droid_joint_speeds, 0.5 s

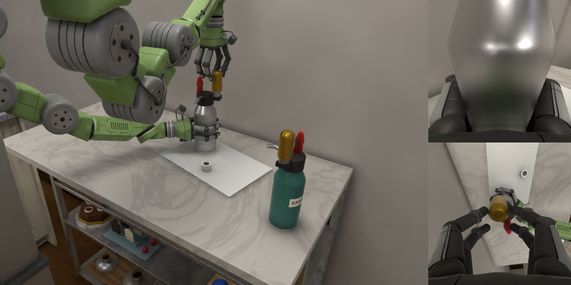R joints -11 35 70 9 115 153 -43, 616 -94 1212, 0 0 -100, -98 18 0, 38, tips 18 -27 146, 18 27 147, -18 27 147, -18 -26 146. L joints -17 -4 44 30 132 -41 -26, 636 -101 1010, 68 -73 0, -73 -68 0, 30, tips 19 27 144, 18 -19 143, -18 -20 143, -18 19 143. Torso joints 839. Base. Camera -293 -674 1556, 74 46 -49, 54 -84 2

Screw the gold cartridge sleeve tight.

[0.02, -0.20, 0.26, -0.04, -0.04, 0.05, -2.25, 0.70, 0.000, 0.000, 0.000, 0.000, 0.000, 0.000, 0.000, 0.000, 0.000, 0.000, 0.000, 0.000, 0.00, 0.01, -0.01, 0.00, 0.01, 0.00, -0.01, 0.88, 0.000, 0.000, 0.000, 0.000, 0.000, 0.000, 0.000, 0.000, 0.000, 0.000, 0.000, 0.000, 0.002, 0.000, 0.000, 0.000]
